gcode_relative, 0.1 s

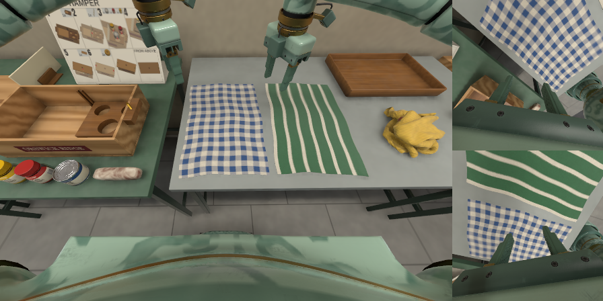R 565 -145 994, 0 0 -100, -86 -51 0, 60. L 564 143 1018, -1 0 -100, -86 -51 1, 60. Base. Head 0 60. Camera 169 0 1271, 50 0 -87, 0 -100 0

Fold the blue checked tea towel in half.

T1 G91 G1 X3.2 Y2.5 Z-9.7 A0.0 B-0.3 C-3.8 S54.0
T2 G91 G1 X0.1 Y-0.9 Z-12.9 A0.0 B0.0 C-3.8 S54.0
